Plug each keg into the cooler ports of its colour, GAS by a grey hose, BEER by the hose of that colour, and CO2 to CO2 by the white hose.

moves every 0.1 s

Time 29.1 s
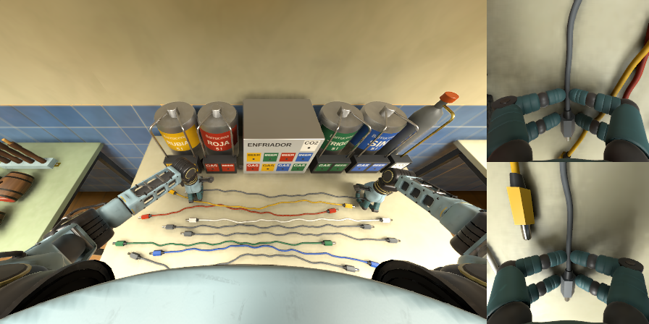C556 R634680321500600501514499599002t519492609i519510609m481517609r481483609e614581262 L445680330500600501512501401002t519508609i519490609m481483608r481517608e405601269 E500556

Rt500504497i500493495m500492496r500508496 Lt500496497i500507496m500507497r500493497
Rt500506495i500490493m500489494r500511494 Lt500494496i500509494m500510495r500490495
Rr500509495 Lm500509495
Rm500491495
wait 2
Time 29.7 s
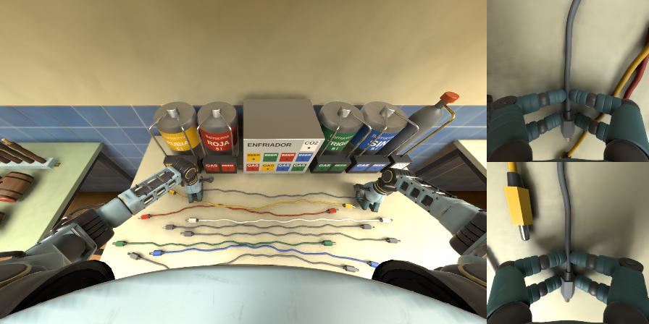C556 R634680320500600501514499599002t519492608i519510608m481516608r481485608e614581261 L444681329500600501512501401002t519508608i519490608m481485607r481515607e405601268 E500556

hold
R499502499 L500503499
R497494500 L501496500
R494483500499499500500 L503487500
R487467502499496500500 L506474500500501500500
R480456502500491500500 L508463499500504500500
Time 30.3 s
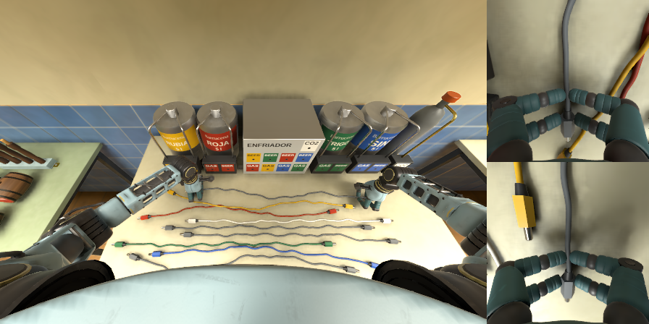C556 R633677320500600500514500599002t519492608i519510608m481516608r481485608e616577258 L445678329500600500512500401002t519508608i519490608m481485607r481515608e404600267 E500556

R469458503501482500500 L508461499500511500500
R458468506500474500500 L508466500500519501500
R448481509500468499500e501493504 L507477501500525501500
R442490512500466499500 L507486501500527501500
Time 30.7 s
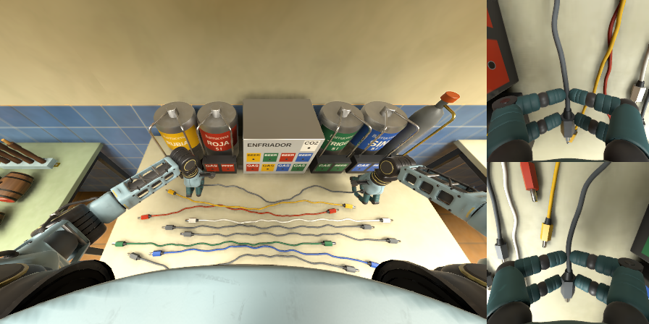C556 R620664323501600501487499599002t519491608i519510608m481516608r481485608e620571256 L448665330499600501493501400002t519508608i519490608m481485607r481515608e402597270 E500556

R436496512500465500500 L506493500500527500500
R433498511500466500500 L504496499500527500500
R429499510500467500500 L504498499500528500500
R428499508500468500500 L504499499500528501500
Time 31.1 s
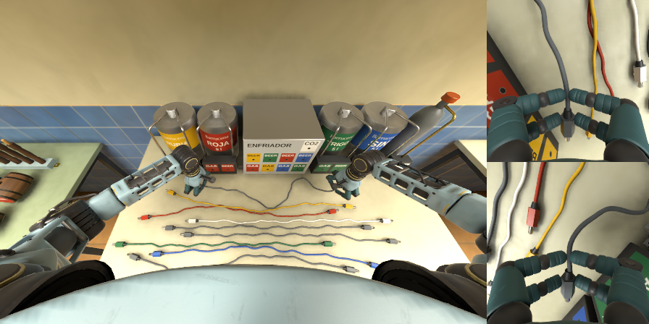C556 R597663326502600501448500585002t519491608i519510608m481516608r481485608e617574260 L450663329499600501461501408002t519508608i519490608m481485607r481515608e401595271 E500556

R426500508501470500500 L504500499500527501500
R426500507501472500500 L505500500501527500500
R426500505501475500500e476518527 L506500500501527500500
R426499503500476500500 L506500500501527500500i500510494e500495508
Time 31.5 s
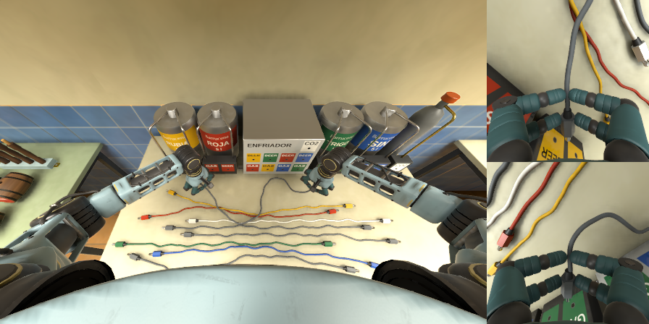C556 R572664329502600502422500563002t519491608i519510608m481516608r481485608e610581268 L452663330499600502433501426002t519508609i519490608m481485607r481515608e401594273 E500556

R426499502500477500500 L506500500500527501500
R426499502500477500500 L506499501500527501500
R426499502501478500500 L508500501500527500500
R426500502501478500500 L509501501500527500500
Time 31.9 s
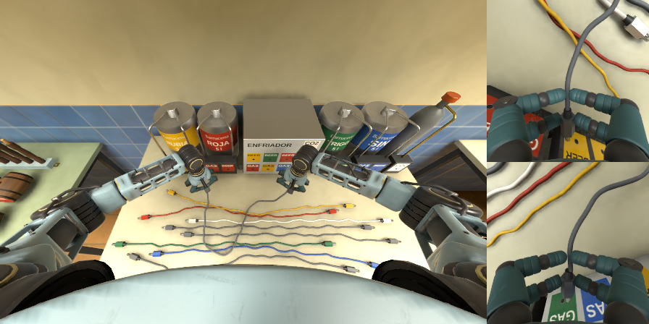C556 R546663330501600503408500539002t519491608i519510608m481516608r481485608e599587277 L455663330499600503413500451002t519508609i519490609m481485607r481515608e402592275 E500556

R426502501501478500500 L509503501501527500500
R428506501500478500500 L509506501501527501500
R435512501500480500500 L509511501501525501500
R444517501501482500500 L510515500500522501500
